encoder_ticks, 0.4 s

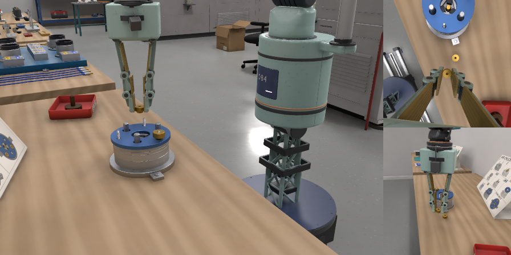R joints -20 43 102 0 34 -43, 767 266 936, 1 0 -100, 89 -46 0, 23. Torso joints 163. Camera 1084 1135 1231, -44 -82 -37, -88 48 -1
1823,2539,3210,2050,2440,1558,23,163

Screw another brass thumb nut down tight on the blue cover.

1787,2529,3138,2048,2526,1171,16,163
